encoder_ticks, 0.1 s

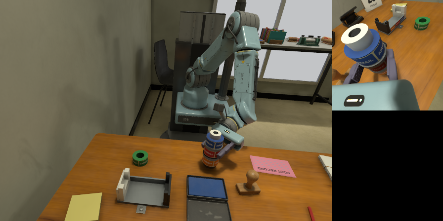R joints -25 39 -12 114 -125 67 -43, 637 -2 78, 68 -69 -26, -71 -70 0, 49. Torso joints 261. Camera 1126 -105 465, -87 -5 -49, -9 100 5
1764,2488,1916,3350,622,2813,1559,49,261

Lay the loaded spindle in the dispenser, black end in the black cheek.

1796,2440,1933,3321,701,2751,1499,40,261
